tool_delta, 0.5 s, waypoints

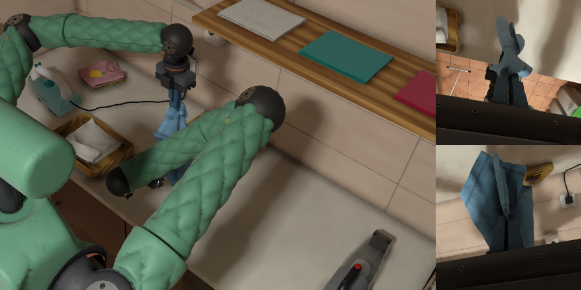R -67 1173 1151, 58 38 72, -78 0 63, 2. L -48 928 1170, 1 100 0, 79 -1 -62, 4. Base. Camera 1340, 6 68 73, 100 -8 0

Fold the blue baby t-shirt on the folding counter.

R501499495500502500498 L501501499500500500502 B500500500
